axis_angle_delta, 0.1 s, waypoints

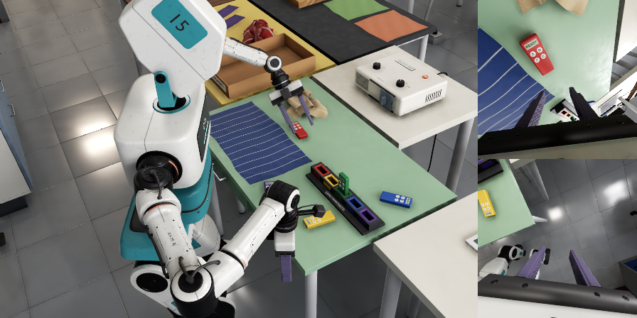R 361 -279 912, 0 0 -100, 0 -100 0, 62. L 426 443 820, 40 -47 -79, 91 16 37, 62. Base. Camera 384 -1109 1999, -10 75 -65, 99 6 -9

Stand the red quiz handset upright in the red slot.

right position: 0.0 0.0 0.0; rotation: -0.83 0.55 -0.05 0.2
left position: -2.1 7.5 -0.9; rotation: -0.71 0.63 0.31 22.6
base: 0.0 0.0 0.0
